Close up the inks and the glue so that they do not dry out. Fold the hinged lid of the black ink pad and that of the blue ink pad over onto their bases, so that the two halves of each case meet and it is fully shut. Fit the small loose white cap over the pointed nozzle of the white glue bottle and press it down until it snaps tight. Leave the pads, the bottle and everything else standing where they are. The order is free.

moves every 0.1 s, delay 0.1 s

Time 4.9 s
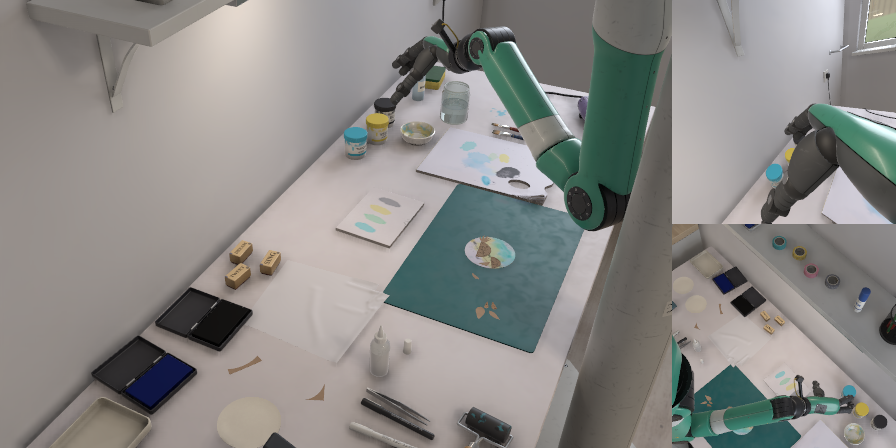C537 R535679623432572513512494599119t521486652i530630654m506630655

hold
Ri499500500m500498500
Ri497500500m500476498
Ri494500500m501446482
Ri493500499m502434454
Rm502452449
Rm502479463
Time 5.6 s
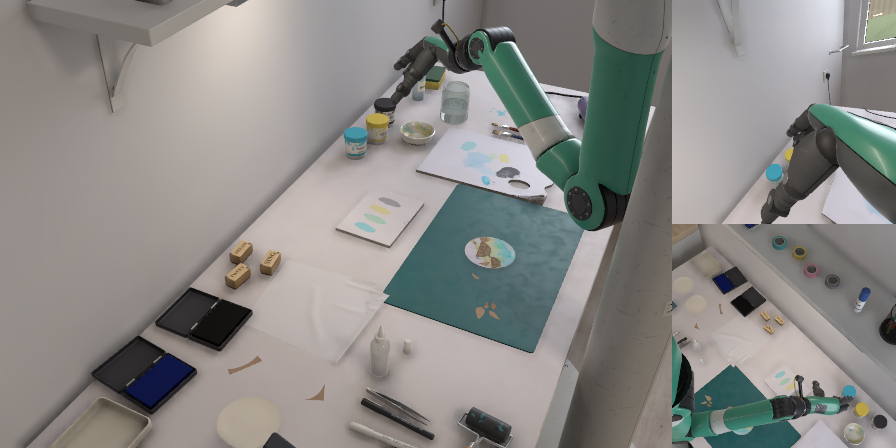C537 R535679623432572513512494599086t521486652i522626654m507560613

Rm501495485
Rm500498492
Rm500500494
R497501497500498499500m500500496
R492503493500495497500
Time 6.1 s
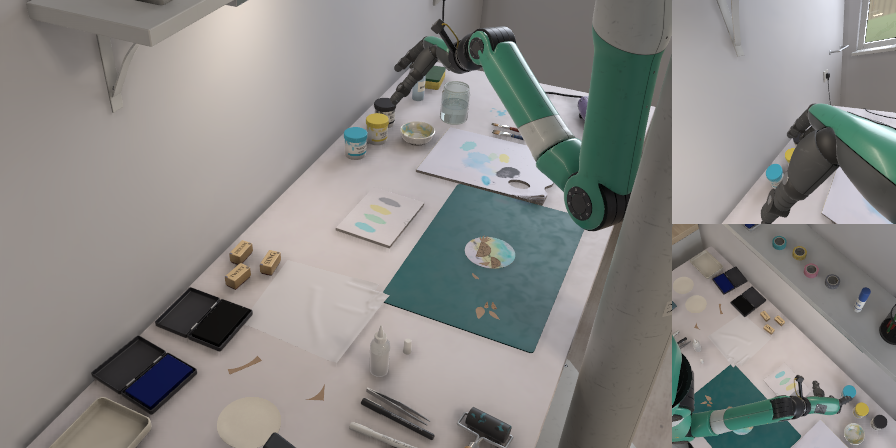C537 R535679622432572512510494599083t521486652i522625654m508554593

R487505488499491495500
R483507484499488493500
R480508481500486492500
R478508479500485492500
R477509479500484492500
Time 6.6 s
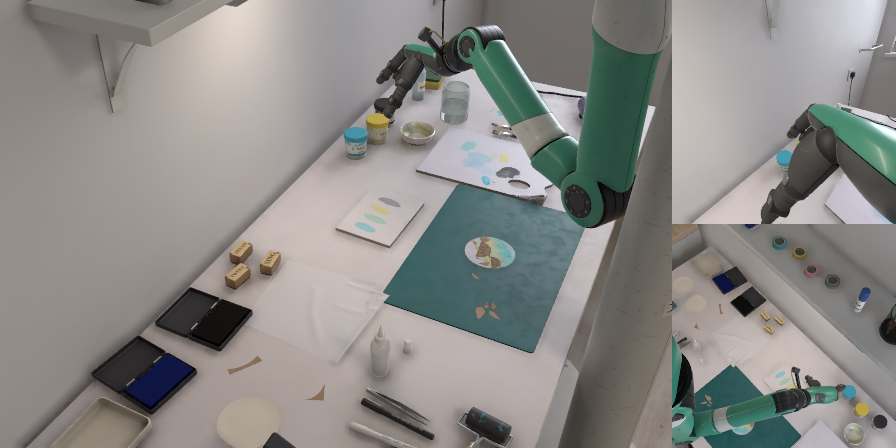C537 R525683612441581498487494599083t521486652i522625654m508554593

R477509478501484491500
R477509478502484491500
R477509478502484492500
R477509478502484492500
R477509478503484492500
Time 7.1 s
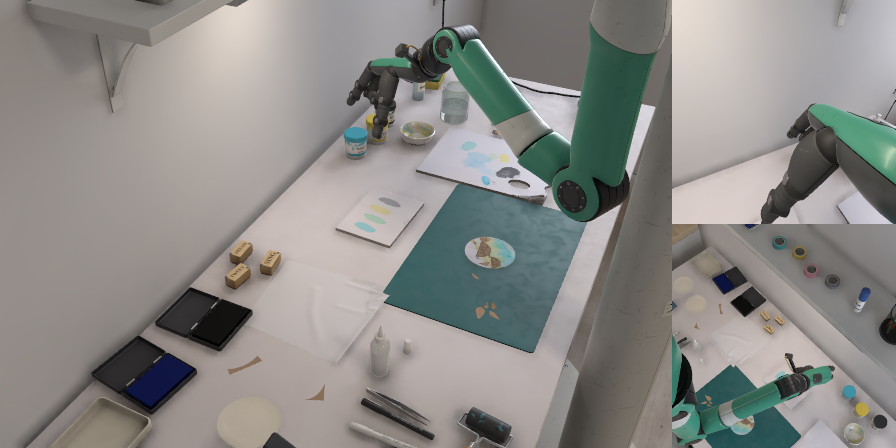C537 R513689600459590486457495590083t521486652i522625654m508554593

R477508478504484493500
R477509477504484493500
R477509477504484493500
R478508477505484493500
R478508477505484494500
